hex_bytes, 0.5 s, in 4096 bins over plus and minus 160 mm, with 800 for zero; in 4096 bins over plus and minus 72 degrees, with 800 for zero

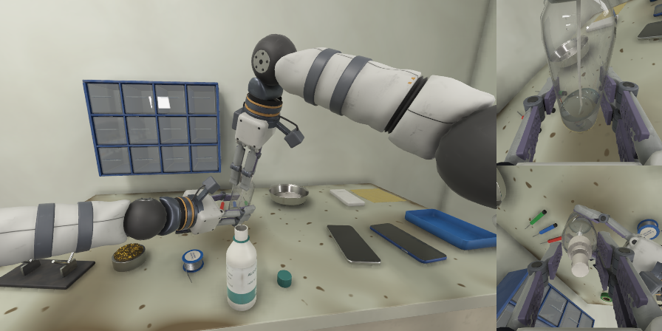R -4 119 431, -19 88 43, -46 31 -83, 42. L -23 216 476, 66 22 71, 58 45 -68, 48. Camera 308, 0 23 97, 100 0 0

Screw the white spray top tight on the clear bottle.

8008008008047FE3D0A63800800800800800800A90
